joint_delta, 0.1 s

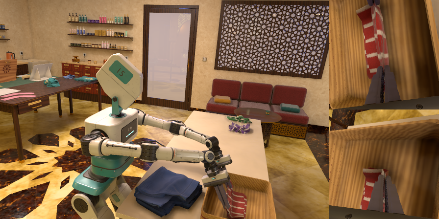R joints 95 2 -114 42 -99 65 -39, 733 -123 63, 49 -21 -85, -86 2 -50, 4. L joints 80 10 -74 48 68 -61 -58, 735 51 63, 49 -25 -83, -86 1 -51, 4. Torso joints 290. Base. Camera 707 -1161 857, -28 91 -30, 95 31 5

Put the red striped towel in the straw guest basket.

R486487510466523523462498 L499485507467522473479496 B500500500
